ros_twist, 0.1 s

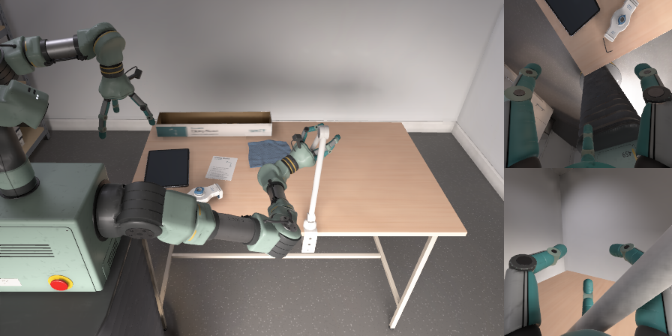R 532 -709 1006, 48 -81 34, -66 -58 -48, 73, tips 0 -44 147, 39 22 147, -39 22 147. L 447 -72 1115, 0 0 -100, 0 -100 0, 142, tips 0 82 147, 71 -41 147, -71 -41 147. Camera -525 -430 1712, 78 -2 -62, -1 -100 1

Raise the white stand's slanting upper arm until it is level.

right_twist: {linear: {x: 0.057, y: -0.009, z: 0.121}, angular: {x: 0.01, y: -0.66, z: -0.01}}
right_gripper: {position: 0.074}
right_thumb: {thumb_x: 0.000, thumb_y: 0.000, thumb_z: 0.000}
right_index: {index_x: 0.000, index_y: 0.000, index_z: 0.000}
right_middle: {middle_x: 0.000, middle_y: 0.000, middle_z: 0.000}
left_twist: {linear: {x: -0.004, y: -0.006, z: 0.000}, angular: {x: 0.00, y: 0.00, z: 0.00}}
left_gripper: {position: 0.142}
left_thumb: {thumb_x: 0.000, thumb_y: 0.000, thumb_z: 0.000}
left_index: {index_x: 0.000, index_y: 0.000, index_z: 0.000}
left_middle: {middle_x: 0.000, middle_y: 0.000, middle_z: 0.000}
